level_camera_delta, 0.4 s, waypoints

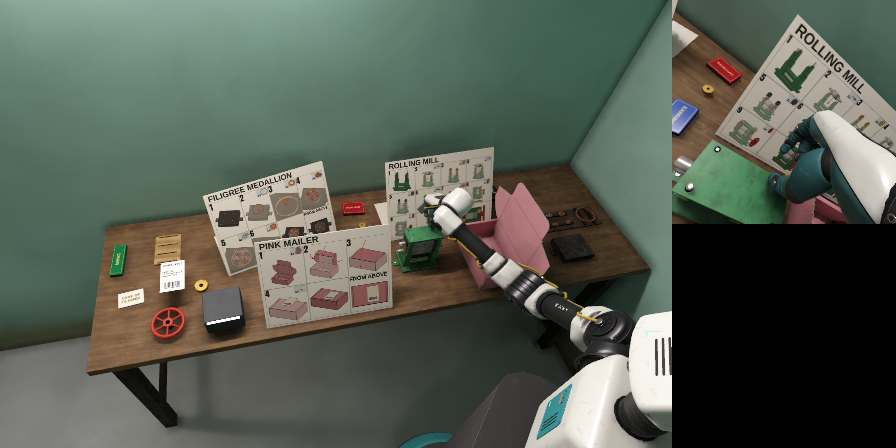R 354 1141 962, 0 100 0, -21 0 98, 16, tips 15 25 124, 15 69 125, 7 44 74, -10 40 66, -21 40 59. Base. Camera 1319, 3 77 63, 100 -3 0

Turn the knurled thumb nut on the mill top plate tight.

R502499491500500500501t500500500i500500500m500500500r500500500l500500500 B500500500
